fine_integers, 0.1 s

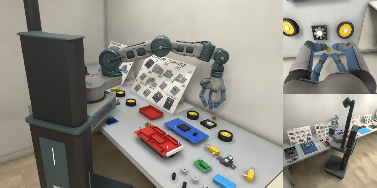R 320 -575 95, 1 0 -100, 100 10 1, 29, tips 0 -24 157, 24 0 157, 0 24 157, -25 0 157. Base. Camera -762 -521 558, 88 27 -39, 32 -95 5
31996,-57528,9499,21009,23191,121,2915,0,-2407,15732,2400,0,15742,0,2408,15735,-2453,0,15739,0,0,0

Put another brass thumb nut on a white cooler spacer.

33584,-59864,9310,20140,23785,59,2888,0,-2355,15698,2431,0,15755,0,2414,15742,-2462,0,15735,3,-1,-3
